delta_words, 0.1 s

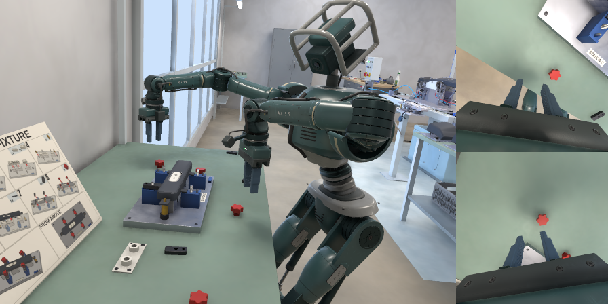R -262 355 1356, 0 100 0, 64 0 77, 34. L 88 359 932, 0 100 0, -32 0 95, 38. Base. Camera 482, 2 28 96, 100 -7 0

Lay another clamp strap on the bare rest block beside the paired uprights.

R right 0 tipaway 0 L right 0 tipaway 0 B505504460
